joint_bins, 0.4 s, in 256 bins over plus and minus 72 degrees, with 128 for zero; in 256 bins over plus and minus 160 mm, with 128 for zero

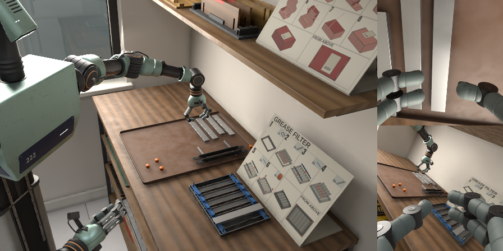R joints -12 13 122 99 -80 -13, 356 -42 254, 6 100 -1, 84 -4 53, 18, tips 0 -18 146, 12 17 147, -12 17 147. L joints -13 76 53 86 -66 7, 310 775 71, 6 7 -100, -70 -70 -9, 33, tips 0 26 129, 12 -25 130, -12 -24 130. Torso joints 803. Base. Camera 787 -629 974, -30 79 -53, 93 36 2

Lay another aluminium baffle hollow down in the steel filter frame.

128 128 128 128 128 128 37 128 128 128 128 128 128 128 128 128 156 108 108 101 125 116 67 128 128 128 128 128 128 128 128 128 128 128 128 128
